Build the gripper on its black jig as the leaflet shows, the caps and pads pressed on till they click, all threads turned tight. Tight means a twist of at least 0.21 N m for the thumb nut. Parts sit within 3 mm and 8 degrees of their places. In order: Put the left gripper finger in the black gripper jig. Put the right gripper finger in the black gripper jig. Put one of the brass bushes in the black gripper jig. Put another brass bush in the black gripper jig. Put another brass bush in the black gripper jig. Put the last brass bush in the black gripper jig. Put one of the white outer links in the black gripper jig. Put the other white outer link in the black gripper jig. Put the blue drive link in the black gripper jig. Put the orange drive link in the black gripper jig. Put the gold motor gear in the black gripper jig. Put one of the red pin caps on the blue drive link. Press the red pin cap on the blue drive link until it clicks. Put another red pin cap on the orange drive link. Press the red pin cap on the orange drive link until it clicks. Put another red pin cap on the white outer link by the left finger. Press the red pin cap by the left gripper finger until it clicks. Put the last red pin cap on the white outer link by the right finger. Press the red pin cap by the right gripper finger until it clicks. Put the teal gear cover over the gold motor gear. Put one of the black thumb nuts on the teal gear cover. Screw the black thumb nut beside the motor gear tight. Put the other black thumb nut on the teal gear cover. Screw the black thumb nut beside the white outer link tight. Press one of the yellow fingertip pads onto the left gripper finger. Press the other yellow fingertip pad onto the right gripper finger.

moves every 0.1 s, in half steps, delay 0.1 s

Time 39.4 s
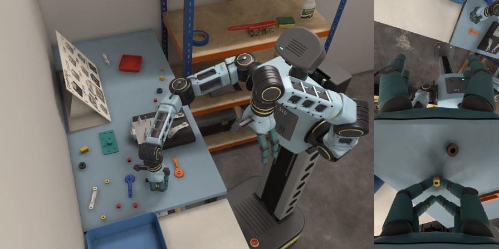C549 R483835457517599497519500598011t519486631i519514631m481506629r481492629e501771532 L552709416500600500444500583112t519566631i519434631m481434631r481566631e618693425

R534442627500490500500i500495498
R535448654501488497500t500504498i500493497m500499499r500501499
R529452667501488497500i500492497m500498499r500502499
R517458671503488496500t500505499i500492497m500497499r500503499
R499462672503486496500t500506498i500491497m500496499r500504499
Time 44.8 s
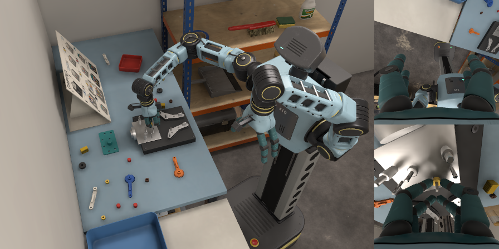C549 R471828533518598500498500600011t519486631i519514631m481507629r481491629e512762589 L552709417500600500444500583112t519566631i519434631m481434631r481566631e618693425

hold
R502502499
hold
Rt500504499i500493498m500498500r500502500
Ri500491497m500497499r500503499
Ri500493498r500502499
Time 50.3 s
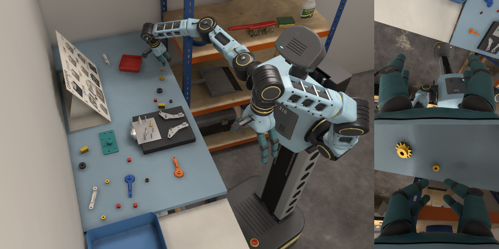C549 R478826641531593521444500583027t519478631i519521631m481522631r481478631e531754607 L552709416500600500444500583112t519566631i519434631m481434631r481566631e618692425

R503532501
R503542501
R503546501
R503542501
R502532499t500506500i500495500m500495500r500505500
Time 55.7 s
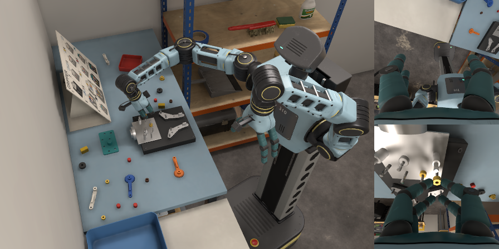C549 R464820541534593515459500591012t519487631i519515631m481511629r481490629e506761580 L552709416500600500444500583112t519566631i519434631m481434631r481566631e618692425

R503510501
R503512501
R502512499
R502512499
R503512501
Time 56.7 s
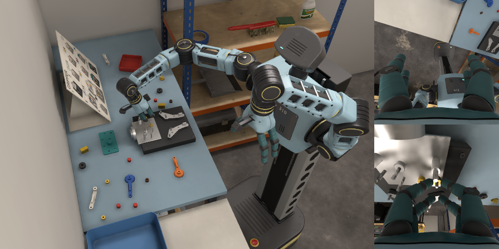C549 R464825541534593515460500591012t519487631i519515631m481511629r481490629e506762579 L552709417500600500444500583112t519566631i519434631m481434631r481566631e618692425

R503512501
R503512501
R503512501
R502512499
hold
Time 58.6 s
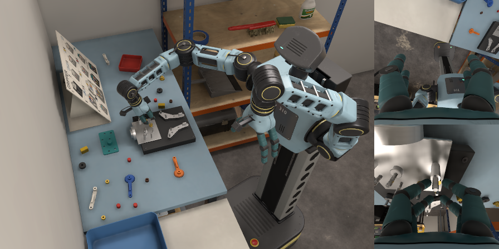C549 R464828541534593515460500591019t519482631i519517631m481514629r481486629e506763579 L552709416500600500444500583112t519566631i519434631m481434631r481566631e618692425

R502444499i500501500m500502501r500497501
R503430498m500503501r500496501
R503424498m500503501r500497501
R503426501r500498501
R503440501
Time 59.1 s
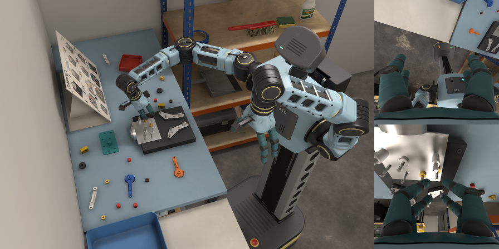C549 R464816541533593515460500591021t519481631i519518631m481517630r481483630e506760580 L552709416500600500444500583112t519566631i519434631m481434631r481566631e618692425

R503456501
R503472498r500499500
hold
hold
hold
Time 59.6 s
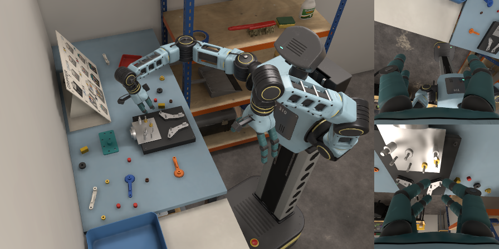C549 R464809541534593515460500591021t519481631i519518631m481518631r481482631e506759580 L552709416500600500444500583112t519566631i519434631m481434631r481566631e618692425

R503498501
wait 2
B501499506
B502498517
B504497530
B505496542
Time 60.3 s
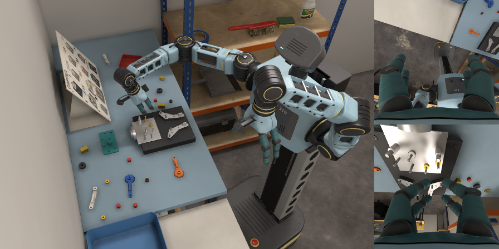C549 R462809537533593516457500590021t519481631i519518631m481518631r481481631e501759575 L555709415500600500441500581112t519566631i519434631m481434631r481566631e621692425

B507494552
B508493561
B509493568
B510493574
B510492577
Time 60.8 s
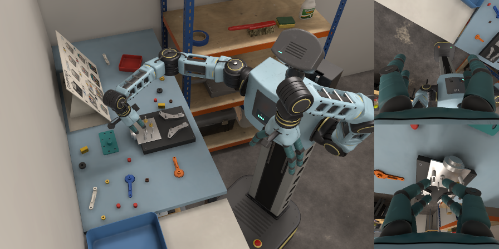C549 R454809504529593523438500579021t519481631i519518631m481518631r481481631e484759548 L571709404500600500425500566112t519566631i519434631m481434631r481566631e635692429

B510492579
B510492578
B510492576
B509493571
B509494564
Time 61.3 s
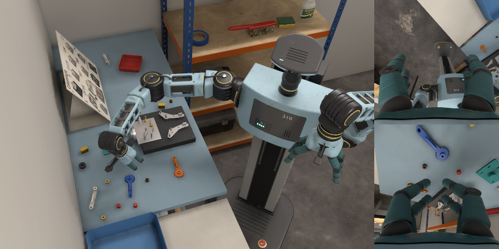C549 R456809458521593530419500558021t519481631i519518631m481518631r481481631e471759510 L595709396500600500409500542112t519566631i519434631m481434631r481566631e649692438

B508494555
B506495546
B504496535
B503498522
B501499510
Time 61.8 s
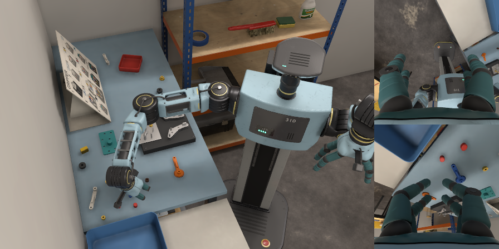C549 R463809432516593534410500543021t519481631i519518631m481518631r481481631e469759488 L611709395500600500403500526112t519566631i519434631m481434631r481566631e656692445

hold
hold
hold
hold
hold
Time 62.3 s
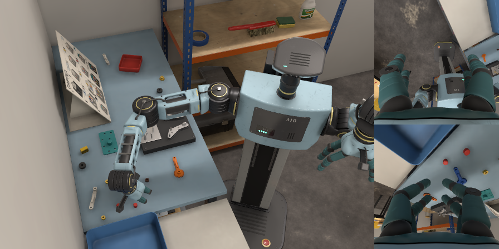C549 R463809431515593534409500542021t519481631i519518631m481518631r481481631e469759488 L612709395500600500403500525112t519566631i519434631m481434631r481566631e656692445

hold
hold
R495500503498496501500m500501500
R481504503497488502500t500499500i500501500m500502500r500499500
R460512502495476503500
R437520503490464503500t500498500i500502500m500502500r500498500
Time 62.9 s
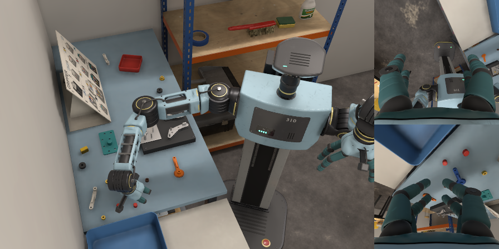C549 R461810431514593533408500539022t519481631i519519631m481519631r481481631e469759488 L612709395500600500403500525112t519566631i519434631m481434631r481566631e656692445

R410530502486448503500i500502500
R387538503481436503500t500498500i500503500m500502500r500498500
R375546505480430504500r500498500
R372550505480428504500
R387550506481434503500
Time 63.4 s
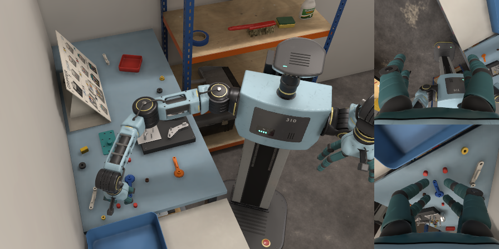C549 R441817431502596526400502503027t519478631i519522631m481521631r481478631e469760487 L612709395500600500403500525112t519566631i519434631m481434631r481566631e656692445

R404548505483444503500
R434540505488462502500
R458530503492476502500
R480518502
R492508502
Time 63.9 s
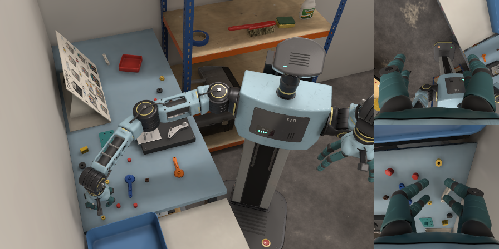C549 R425826431496598517404501472028t519478631i519522631m481522631r481478631e470762485 L612709395500600500403500525112t519566631i519434631m481434631r481566631e656692445

hold
hold
hold
R503502498
R504508495
R506520490500498500500
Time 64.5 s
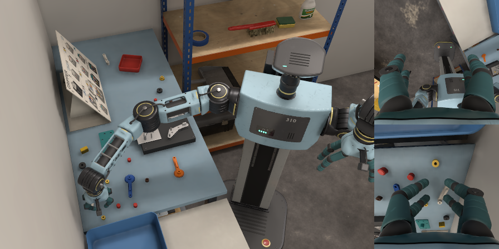C549 R424827431495598517404500471028t519478631i519522631m481522631r481478631e470762484 L612709395500600500403500525112t519566631i519434631m481434631r481566631e656692445

R509530483
R510542481
R510548481
R508544486
R507534492t500505500i500495500m500495500r500506500
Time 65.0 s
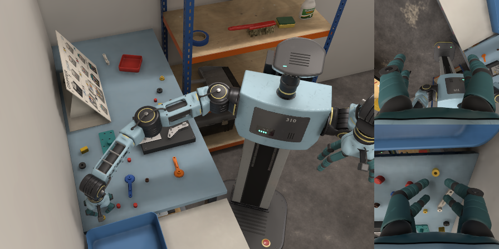C549 R426834427495598517405500470028t519478631i519522631m481522631r481478631e473766479 L612709395500600500403500525112t519566631i519434631m481434631r481566631e656692445

R505522497m500491500r500510500
R503514501t500505500i500495500m500496500r500505500
Rt500506500i500495500m500496500r500505500
Ri500495500m500496500r500503500
R501504502t500501500i500498500m500499500r500502500
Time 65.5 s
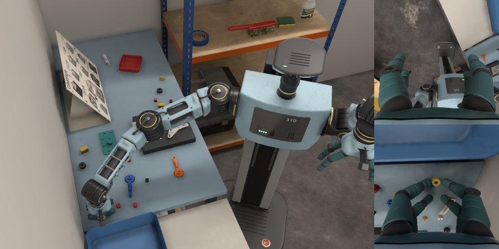C549 R426838426495599516405500470015t519485631i519516631m481515631r481486631e473767478 L612709395500600500403500525112t519566631i519434631m481434631r481566631e656692445

Rt500504498i500493498m500494498r500507498
Rt500507497i500490496m500491496r500510496
hold
hold
Rm500497499
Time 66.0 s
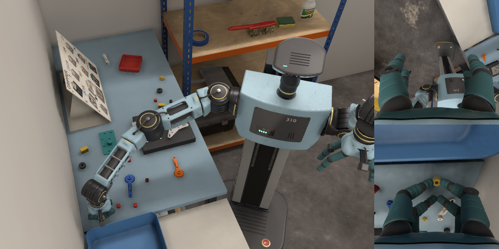C549 R426838426495599516405500470010t518487630i519514630m481507628r481494628e473767478 L612709395500600500403500525112t519566631i519434631m481434631r481566631e656692445

R503500501
R503494501
R505482504502502499500
R507468508
R518450529500510500500t500503499i500494498m500500501r500500501
R540438560500522500500t500502500i500496499m500502501r500498501
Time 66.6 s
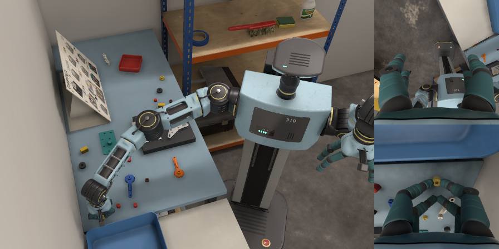C549 R426836427495598517404500471010t518487630i519514630m481507628r481494628e472765481 L612709395500600500403500525112t519566631i519434631m481434631r481566631e656692445

R560432592500534500500
R575432614500542500500t500503499i500495499m500500499r500500499
R582436626501546497500t500504498i500494498m500498499r500501499
R587440632501550497500t500505498i500492497m500497499r500502499
R588444634503550496500i500491497m500497499r500503499
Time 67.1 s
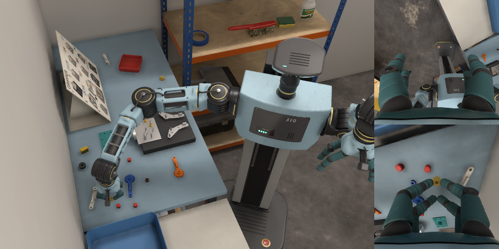C549 R438823445498599517400499494011t518487630i519514631m481508629r481493629e468757510 L612709395500600500403500525112t519566631i519434631m481434631r481566631e656692445

R590448633503552496500m500497499r500504499e533458642
R590452633503552496500m500497499
R591454635503552496500t500505498
R591458635503552496500i500491496
R588462634503552496500e587472628
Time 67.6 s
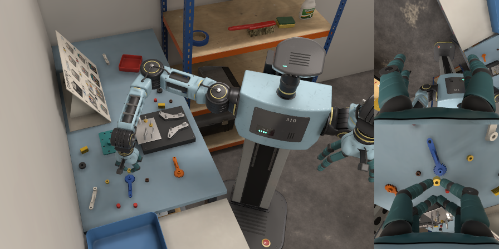C549 R455813471504599516404499529010t518487630i519514631m481507629r481494629e477748538 L612709395500600500403500525112t519566631i519434631m481434631r481566631e656693445

R583468625501548497500
R576476611501542497500
R562488587501534497500
R544496563503524496500
R529502539503516496500
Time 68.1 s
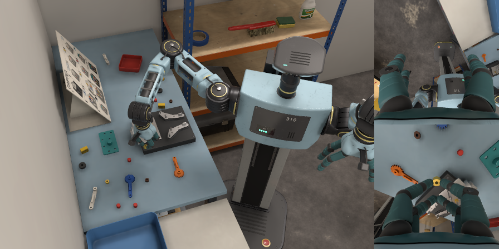C549 R469808494508599514417499555010t518487630i519513630m481507629r481494629e495744557 L612709395500600500403500525112t519566631i519434631m481434631r481566631e656692445

hold
Rt500504499i500494498m500499500r500500499
Rt500502500i500497499m500502501r500498501
hold
Rt500503499i500496499
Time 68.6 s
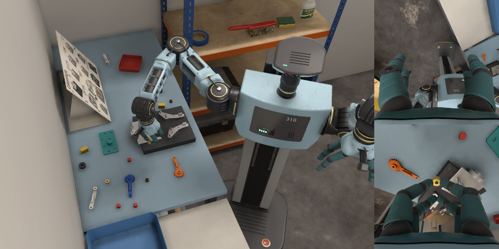C549 R472809497511598515420500559011t518486631i519514631m481508629r481493629e497744558 L612709395500600500403500525112t519566631i519434631m481434631r481566631e656692445

B500500499
B500500490
B501500473
B502501456
B503501444
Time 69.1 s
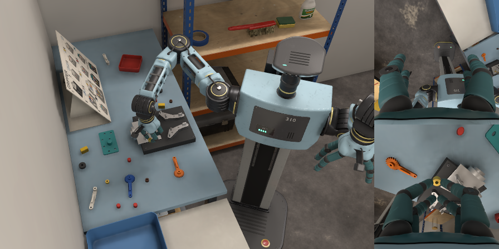C549 R472809503511598514423500563011t518487631i519514631m481509629r481492630e501744565 L606709394500600500405500530112t519566631i519434631m481434631r481566631e652692440

B503501438
B503501440
B502501449
B501501464
B500500483
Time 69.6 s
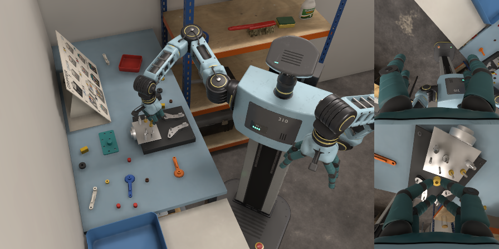C549 R474809528514598512437500578011t518487631i519514631m481509629r481492630e514744581 L583709393500600500413500549112t519566631i519434631m481434631r481566631e638692430

hold
hold
hold
hold
hold
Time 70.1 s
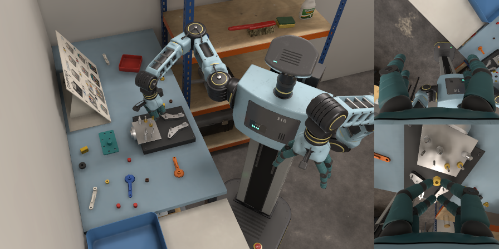C549 R474809530514598511438500579011t518487631i519514631m481509629r481492630e515744582 L582709394500600500414500550112t519566631i519434631m481434631r481566631e638692430

hold
R502516499
R502534499498498501500
R499550498
R499552498
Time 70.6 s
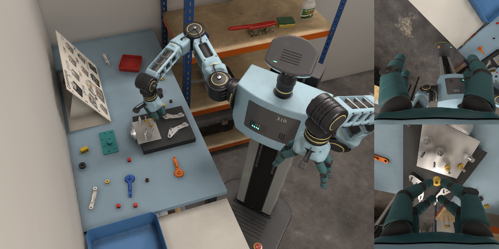C549 R474813529514598511438500578011t518487631i519514631m481509629r481492630e514744581 L582709394500600500413500550112t519566631i519434631m481434631r481566631e638692430

R499538498499498503500i500494498m500499500r500501499
R502520499t500503499i500493498m500498499r500502499
Rt500504499i500492497m500497499r500503499
Rt500502499i500496498m500501500r500499500
hold
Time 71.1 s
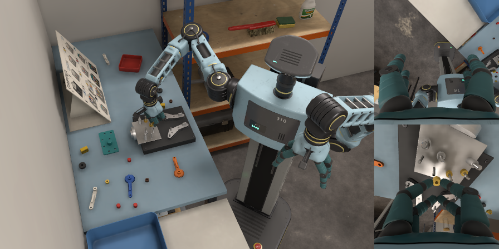C549 R474818529513599511437500578011t518486631i519514631m481508629r481493629e512744581 L582709394500600500413500550112t519566631i519434631m481434631r481566631e638692430

hold
hold
R501498493500498500500
R499498487
R499498487
hold
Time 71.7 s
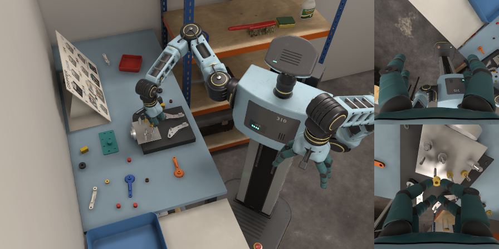C549 R473818527513599511437500577011t518486631i519514630m481509629r481492629e511744580 L582709394500600500413500550112t519566631i519434631m481434631r481566631e638692430

R503500496
hold
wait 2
R503500501499498498500
R503502501
R503504501
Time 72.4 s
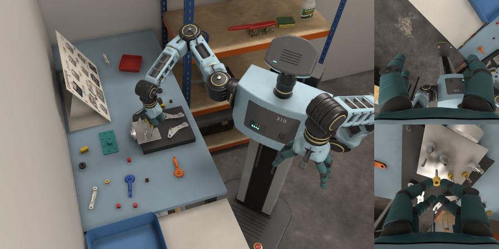C549 R473818527514598511436500577011t518486631i519514630m481509629r481492629e510744580 L582709394500600500413500550112t519566631i519434631m481434631r481566631e638692429

R503508501
R503510501
R503512501e498508501
R503512501
R503514501
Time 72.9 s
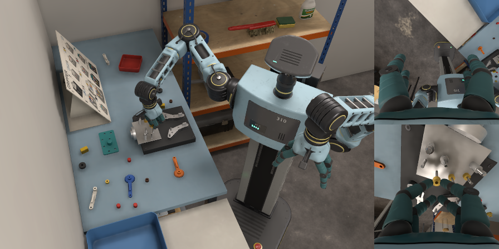C549 R473821527514598511436501577011t518486631i519514630m481509629r481492629e510745580 L582709394500600500414500550112t519566631i519434631m481434631r481566631e638692430

R504512500
R504512500
R503512501
R503514501
R503514501
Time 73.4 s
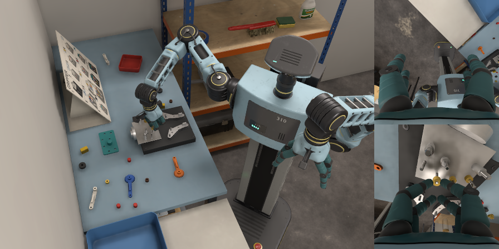C549 R473823527514598511436501577011t518486631i519514630m481509629r481492629e509745580 L582709394500600500413500550112t519566631i519434631m481434631r481566631e638692430

R503512501
R503512501
R503512501
R503512501
R503512501
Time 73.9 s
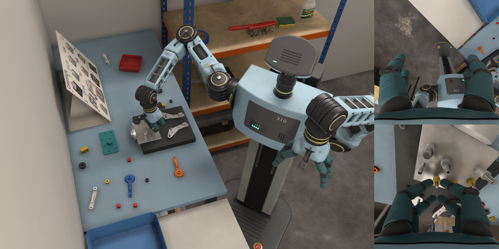C549 R473826527514598511436501577011t518486631i519514630m481509629r481492629e508745579 L582709394500600500414500550112t519566631i519434631m481434631r481566631e638692429

R503512501
R503514501
hold
R504506500
hold
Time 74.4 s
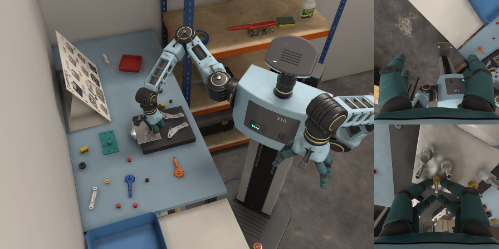C549 R473829527514598511436501577011t518486631i519514630m481509629r481492629e507745579 L582709394500600500413500550112t519566631i519434631m481434631r481566631e638692430

hold
hold
Rt500501500i500497500
Rt500499500i500499500
Rt500498500i500502500m500502500r500498500
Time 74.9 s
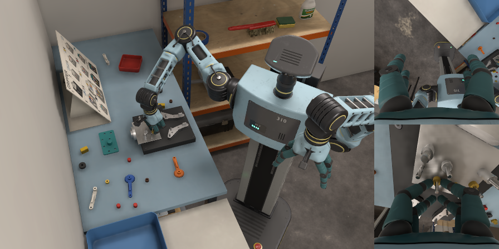C549 R473829527514598511436500577012t518486631i519514630m481509629r481492629e507745579 L582709394500600500413500550112t519566631i519434631m481434631r481566631e638692429

R503502501t500496500i500504500m500504500r500496500
hold
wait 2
Ri500503501
R503498501503500501500t500498501i500504501
R503492501
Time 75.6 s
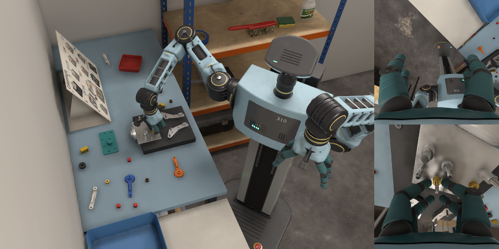C549 R474829527514598511436501577016t518484630i519516630m481513629r481488629e507745579 L582709394500600500413500550112t519566631i519434631m481434631r481566631e638692429

R502478499t500497501i500504501
R501462497t500499500i500499500m500502500r500498500
R491438484500504500500i500499500m500504501r500495501e500504500
R478412464500510500500m500505501r500495501e482510492
R458402436500518500500t500499500i500501500m500505501r500495501e449518474
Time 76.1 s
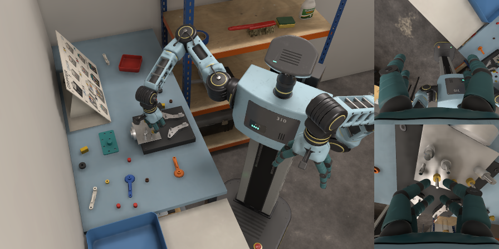C549 R473823526513598512437499577021t518482631i519519631m481515630r481485630e507745579 L582709394500600500414500550112t519566631i519434631m481434631r481566631e638692430

R440406408500526500500r500496501e415520449
R425424386500532500500t500498501m500503501r500497501e393524427
R416442370500536500500t500498500i500501500e383526405
R412462361498540501500t500498500i500502500m500502500r500498500
R409480356498540501500r500498500
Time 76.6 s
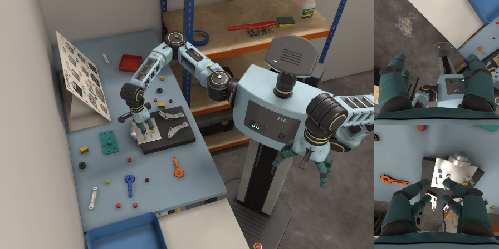C549 R459807506516598509452499588024t518480631i519520631m481520631r481481631e487750565 L582709394500600500413500550112t519566631i519434631m481434631r481566631e638692430

R409500356499540503500t500499500m500502500r500498500
R410518358499540503500
R412538361499540503500r500499500
R416558368499538503500
R429578388499532503500
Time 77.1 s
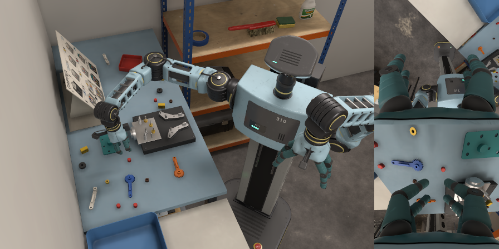C549 R440809478518598505478499598027t518478631i519521631m481522631r481478631e472757537 L582709393500600500414500550112t519566631i519434631m481434631r481566631e638692430

R448590415500524504500e482528393
R466586443498518505500e493526426
R480568468e497518454
R490546487
hold
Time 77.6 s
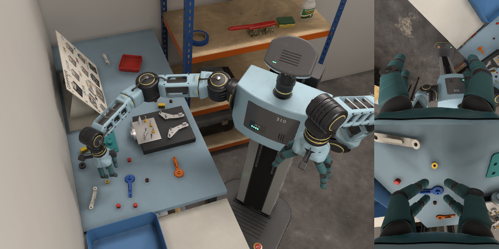C549 R431825464518598502492499600027t518478631i519522631m481522631r481478631e470762522 L582709393500600500414500550112t519566631i519434631m481434631r481566631e639692430

hold
hold
hold
hold
R502502499
R502508499
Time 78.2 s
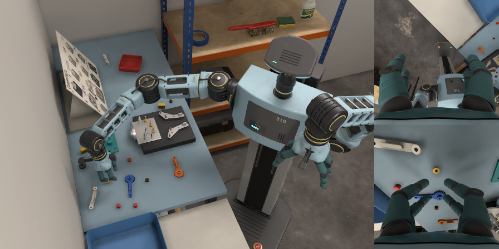C549 R431827463517599502493500600027t518478631i519522631m481522631r481478631e470762521 L582709393500600500413500550112t519566631i519434631m481434631r481566631e638692430

R500520500
R498532501
R498542501
R498546501
R500542500
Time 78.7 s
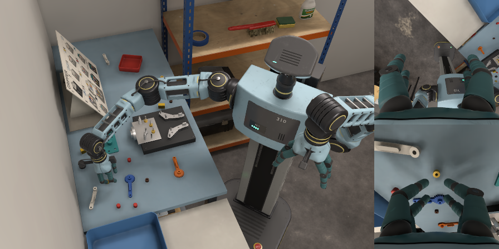C549 R430833463517598502493499600027t518478631i519522631m481522631r481478631e470764519 L582709393500600500414500550112t519566631i519434631m481434631r481566631e638692430

R500532500t500505500i500495500m500494500r500505500
R503520501i500491500m500490500
R503512501t500505500i500496500m500495500r500505500
Rt500505500i500496500m500495500r500505500
R503502501t500505500i500496500m500497500r500505500
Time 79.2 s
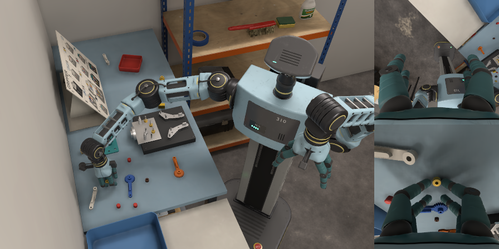C549 R430838463517599502493500600016t518483631i519516631m481515631r481483631e470766518 L582709393500600500414500550112t519566631i519434631m481434631r481566631e638692430

Rt500501500i500498500r500502500
Rt500504499i500493498m500493498r500506498
Rt500506497i500490496m500491496r500508496
hold
Rt500507498i500491497m500494498r500506498
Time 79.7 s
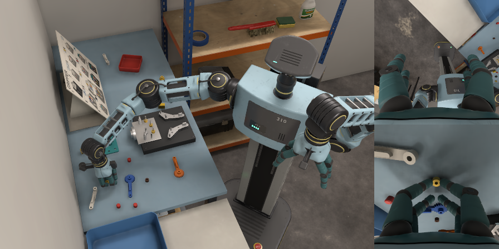C549 R430838463517599501493500600010t518486630i519513631m481507629r481491629e470766518 L582709393500600500413500550112t519566631i519434631m481434631r481566631e638692430

Rt500506498
R503498501m500497499
R503494501i500491497r500503499
R504482503
R509466504i500492497m500498499r500502499
R533452514t500503499i500495498m500501500r500499500
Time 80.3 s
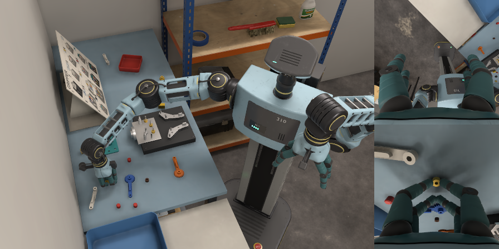C549 R430837463517599502493500600010t518487630i519513631m481506629r481492629e470765519 L582709393500600500414500550112t519566631i519434631m481434631r481566631e638692430

R570442527499498498500m500502501r500498501
R603440546499496498500
R626442563499494498500i500494498m500499500r500501500
R634448577t500504499i500493497
R633454591501494497500t500505499i500492497m500497499r500503499
